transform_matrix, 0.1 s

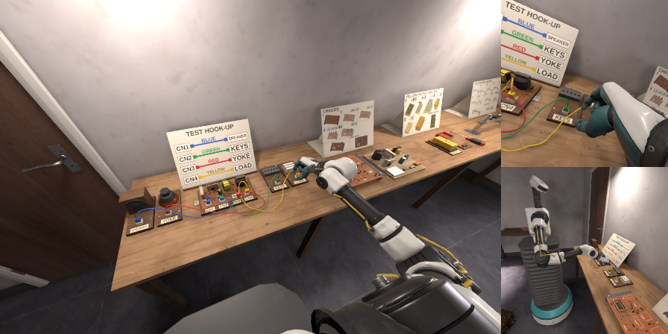R 505 -410 152, 27 27 -92, 96 -15 23, 12, tips 15 28 125, 15 66 125, 7 43 74, -10 40 66, -21 39 60. Base. Head -20 42. Camera 77 -34 694, 69 -25 -68, -34 -94 0
matrix: 0.074 0.961 0.268 0.505 0.951 -0.149 0.271 -0.410 0.301 0.235 -0.924 0.152; gripper: 0.012; thumb: 0.015 0.028 0.125; index: 0.015 0.066 0.125; middle: 0.007 0.043 0.074; ring: -0.010 0.040 0.066; little: -0.021 0.039 0.060
base: 0.000 0.000 0.000
head: -0.348 0.734

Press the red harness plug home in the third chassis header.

matrix: -0.063 0.978 0.199 0.500 0.968 0.011 0.252 -0.384 0.244 0.208 -0.947 0.156; ring: -0.010 0.041 0.065
